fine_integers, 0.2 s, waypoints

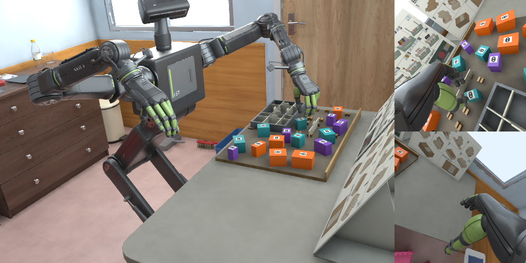R 377 -441 251, 0 0 -100, 100 0 0, 96, tips 15 -12 123, 21 106 124, 4 106 125, -13 107 122, -28 104 102. L 523 177 86, 1 -2 -100, -87 48 -2, 30, tips 15 -24 124, 24 -69 125, 7 -70 125, -10 -41 60, -22 -40 55. Camera 1075 -1122 658, -58 70 -41, 79 60 -10
37687,-44137,25131,-22186,-22211,-14,9600,1493,-1203,12306,2112,10564,12424,394,10632,12533,-1255,10668,12163,-2815,10435,10223,52311,17740,8574,15933,-27030,340,3005,1458,-2442,12431,2368,-6941,12539,657,-6954,12517,-997,-4066,6007,-2158,-3996,5534

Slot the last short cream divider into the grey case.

37707,-44166,25104,-22180,-22214,-22,9600,1492,-1200,12307,2113,10562,12425,393,10631,12533,-1256,10666,12164,-2816,10434,10224,54277,17561,8736,19944,-24588,387,2295,1458,-2896,12431,2368,-6491,12539,657,-6555,12517,-995,-4007,6625,-2086,-3943,5918
